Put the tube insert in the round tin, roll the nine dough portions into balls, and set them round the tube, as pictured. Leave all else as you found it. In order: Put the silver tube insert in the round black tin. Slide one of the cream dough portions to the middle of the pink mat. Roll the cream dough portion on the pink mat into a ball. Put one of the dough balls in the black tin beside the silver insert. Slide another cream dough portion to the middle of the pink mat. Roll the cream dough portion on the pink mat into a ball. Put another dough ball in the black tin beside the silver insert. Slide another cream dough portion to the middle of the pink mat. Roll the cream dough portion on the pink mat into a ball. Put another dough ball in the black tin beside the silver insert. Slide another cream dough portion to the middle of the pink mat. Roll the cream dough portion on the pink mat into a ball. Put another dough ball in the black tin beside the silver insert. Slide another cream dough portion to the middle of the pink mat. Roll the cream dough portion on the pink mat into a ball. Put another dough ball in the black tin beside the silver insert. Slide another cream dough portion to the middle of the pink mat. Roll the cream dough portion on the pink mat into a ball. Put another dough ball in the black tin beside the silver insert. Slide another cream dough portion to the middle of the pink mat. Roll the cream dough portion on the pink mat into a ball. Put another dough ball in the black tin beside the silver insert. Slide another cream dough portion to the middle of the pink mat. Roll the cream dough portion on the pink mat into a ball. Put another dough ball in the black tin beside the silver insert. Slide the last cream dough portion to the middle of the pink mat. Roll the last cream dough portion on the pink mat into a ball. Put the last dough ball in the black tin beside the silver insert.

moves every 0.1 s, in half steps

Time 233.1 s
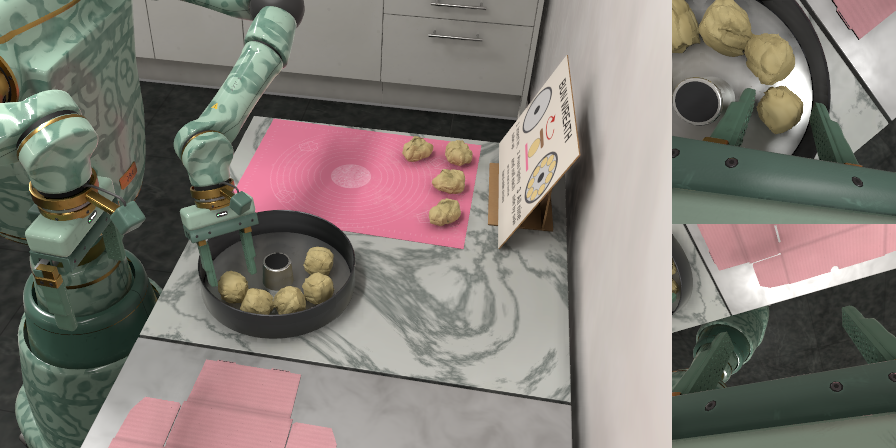C540 R426667421501600500475500403110e354605412 L455725488517592464410500456056e472644568

L500468500
hold
L500498500
hold
L502498505500500500527
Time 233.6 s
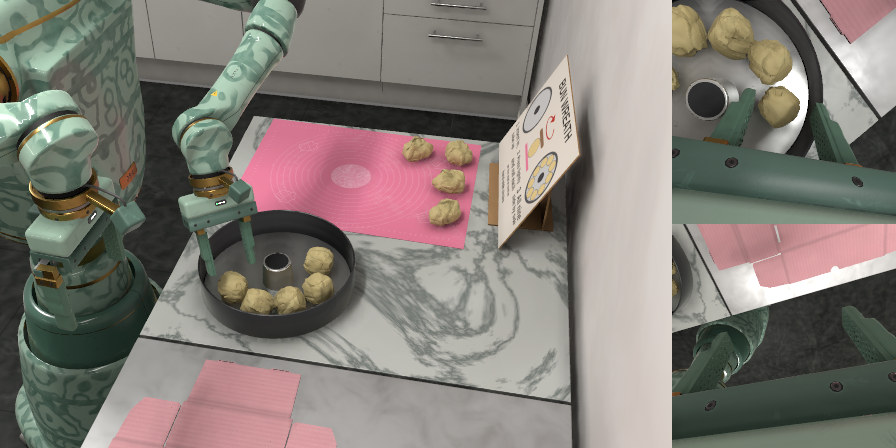C540 R426667421501600500475500403110e354605412 L456721488517592465410500456056e473641569

L517498522497494497500
L535496545494488493500
L550494567493484491500
L559494582492480488500
L562494585492478488500
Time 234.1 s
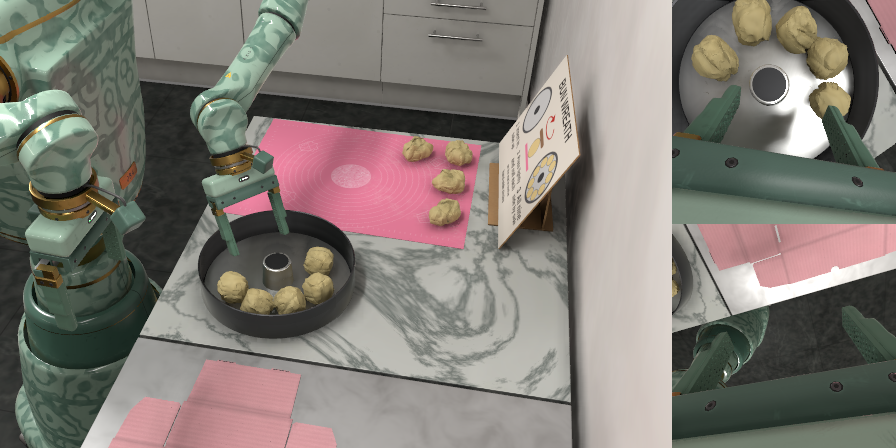C540 R426667421501600500475500403110e354605412 L468719505529588462417504444083e477640583

L563494586492478488500
L564494588490478487500
L563494586490478487500
L563496588493478486500
L564496588493478486500
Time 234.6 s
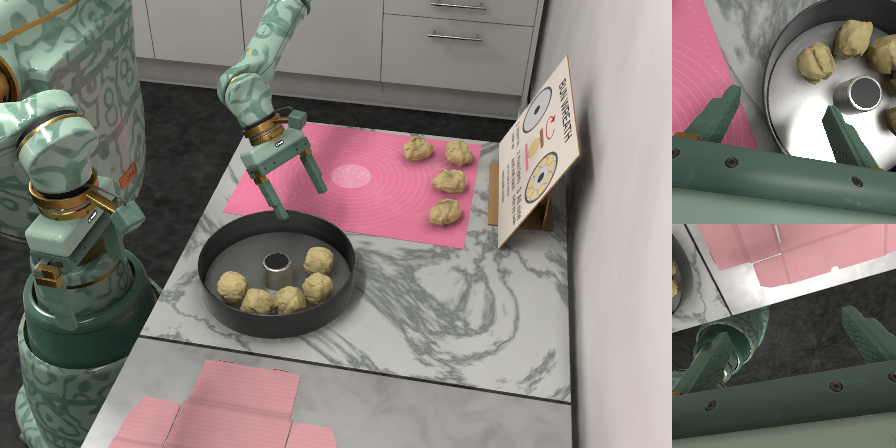C540 R426666421501600500475500403110e354605412 L485718528547580463431507428083e478640608

L564496588490478487500
L563498588490478487500
L563500588493478486500
L563504588492478488500
L563506588490478487500
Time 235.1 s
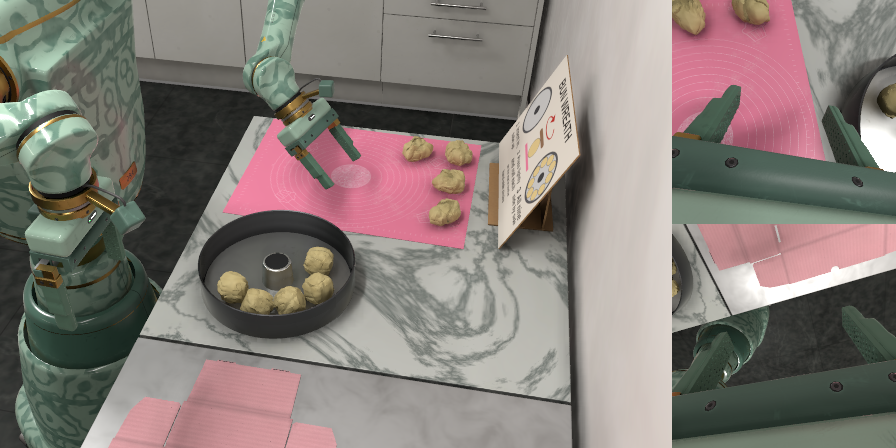C540 R426667421501600500475500403110e354605412 L503718553563571468448507415083e471644632

L564506588491478485500
L562508589491478485500
L562510589490478487500
L561512587490480487500e470508539
L561512587490480487500
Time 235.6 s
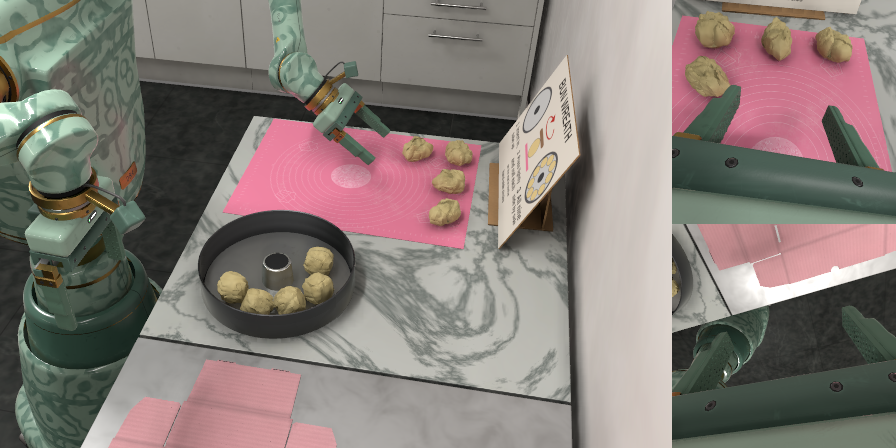C540 R426667421501600500475500403110e354605412 L520721577577559476467504406083e461647646

L560512589492478488500
L559512586492478488500
L550510576492482488500
L538508560493486491500
L522502531
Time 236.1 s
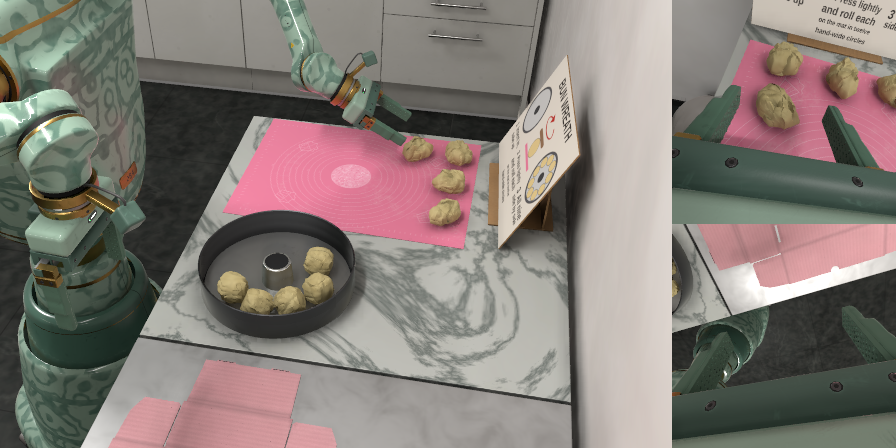C540 R426666421501600500475500403110e354605412 L533724596585551485483500401083e456651652

L505500509
hold
hold
L500500500500498500500
hold
